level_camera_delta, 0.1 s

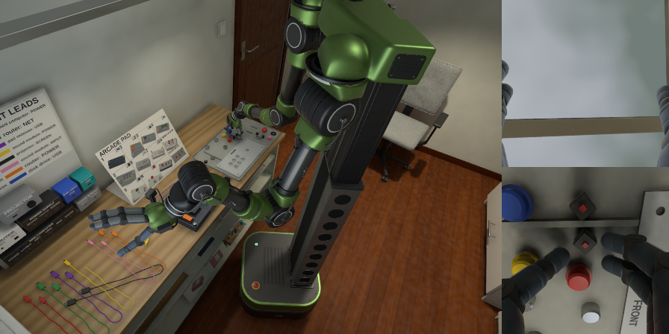R -28 1155 1373, 0 100 0, 90 0 -45, 28, tips 0 -23 146, 12 22 147, -12 22 147. L -279 619 354, -88 13 -45, 11 99 5, 126, tips 0 75 145, 12 -74 147, -12 -74 147. Base. Camera 1184, 5 72 70, 100 -7 0

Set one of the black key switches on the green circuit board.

R500507500500500500499t500500500i500500500m500500500 L500500500 B500500500
